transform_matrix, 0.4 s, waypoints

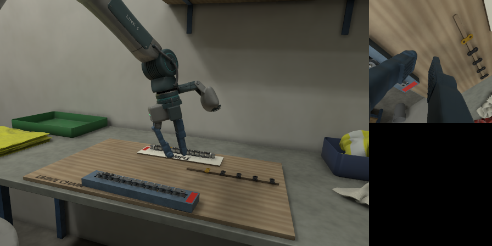R 425 -386 108, 0 -27 -96, 44 -87 24, 24. Base. Camera -247 -481 345, 97 13 -22, 14 -99 5
matrix: 0.899 0.438 0.004 0.425 0.422 -0.865 -0.270 -0.386 -0.115 0.245 -0.963 0.108; gripper: 0.024
base: 0.000 0.000 0.000

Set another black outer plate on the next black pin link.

matrix: 0.999 -0.015 -0.038 0.467 -0.024 -0.969 -0.246 -0.483 -0.034 0.247 -0.968 0.087
